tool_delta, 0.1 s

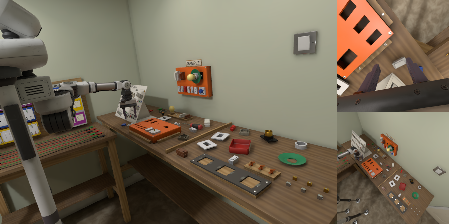R -316 376 1384, 0 100 0, -99 0 -11, 60. Base. Camera 465, -3 26 96, 99 13 0

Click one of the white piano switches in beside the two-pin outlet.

R473513513500500470500
